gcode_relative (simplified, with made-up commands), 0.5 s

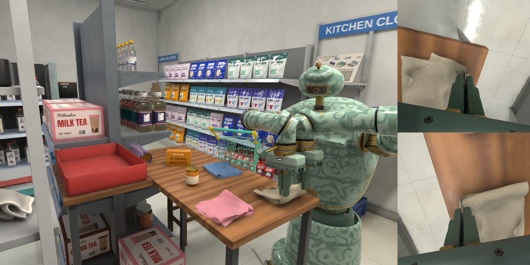R 582 134 48, 0 9 -100, 1 -100 -9, 2. L 487 135 48, 5 10 -99, -1 100 10, 3. Base. Camera 1204 544 374, -57 -80 -20, -82 58 2

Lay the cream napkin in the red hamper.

T1 G91 G1 X-0.5 Y31.7 Z-17.9 A1.7 B0.0 C0.0 S0.0
T2 G91 G1 X-0.4 Y32.6 Z-18.1 A1.7 B0.2 C-0.2 S0.6
